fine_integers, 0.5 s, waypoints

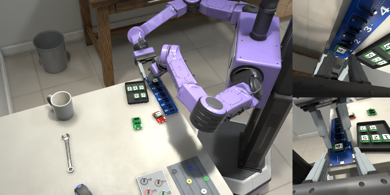R 461 106 18, -53 74 -40, 81 58 0, 59. L 440 135 42, 34 -30 -89, 64 77 -1, 36. Camera 241 1136 1033, 15 -65 -74, -97 -24 1
46109,10572,1774,-9346,-18116,-6060,5896,43964,13466,4158,9148,25372,-2329,3581

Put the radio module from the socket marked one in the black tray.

46114,10591,1760,-9347,-18115,-6057,4898,43587,13235,2591,12055,23697,-3213,3581
